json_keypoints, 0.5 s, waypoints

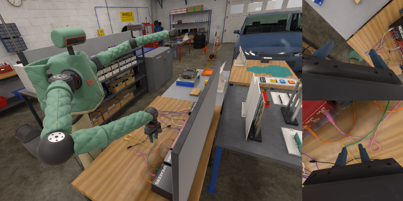R 648 -334 103, 0 0 -100, -65 -76 0, 36. L 839 493 468, -1 0 -100, 18 -98 0, 110. Base. Camera 755 -1054 814, -12 86 -49, 99 8 -10
{"right": {"points": [648.5, -334.0, 223.4, 666.2, -313.4, 103.3, 629.9, -355.5, 103.6]}, "left": {"points": [840.0, 493.0, 588.0, 850.7, 429.0, 467.9, 827.6, 556.9, 468.1]}, "base": [0.0, 0.0, 0.000]}

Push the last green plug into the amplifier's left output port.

{"right": {"points": [629.8, -196.9, 199.5, 652.0, -180.2, 79.5, 607.7, -213.7, 79.5]}, "left": {"points": [839.6, 494.7, 587.9, 850.5, 430.6, 467.9, 827.4, 558.5, 467.9]}, "base": [-0.1, 0.0, 0.000]}
